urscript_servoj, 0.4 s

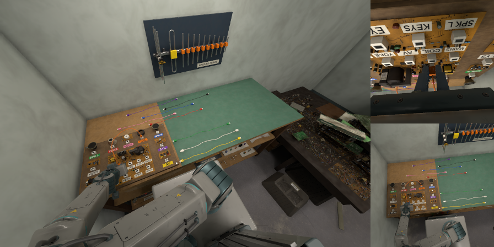R joints -109 53 -50 126 3 1 74, 351 373 63, 63 3 -77, -4 100 1, 13. Torso joints 521. Base. Camera -6 122 746, 58 -23 -78, -37 -93 0
servoj([-1.9066, 0.9285, -0.8691, 2.2029, 0.0442, 0.0173, 1.2837])
rq_move(225)
set_torso([0.521])
set_base([0.000, 0.000, 0.0000])

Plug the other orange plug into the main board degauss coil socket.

servoj([-1.8977, 0.9564, -0.8512, 2.1971, 0.0559, -0.0036, 1.2929])
rq_move(255)
set_base([0.000, 0.000, -0.0001])
